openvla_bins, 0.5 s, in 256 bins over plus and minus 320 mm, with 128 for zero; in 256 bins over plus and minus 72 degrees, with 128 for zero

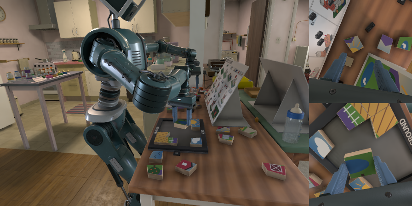R 120 79 782, 6 94 33, -83 -14 54, 52. L 238 -103 1135, 6 100 3, -100 6 0, 55. Base. Camera 405, -5 -95 -32

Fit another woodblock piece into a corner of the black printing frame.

117 121 152 130 181 145 113 163 112 169 121 81 110 128 128 128 128
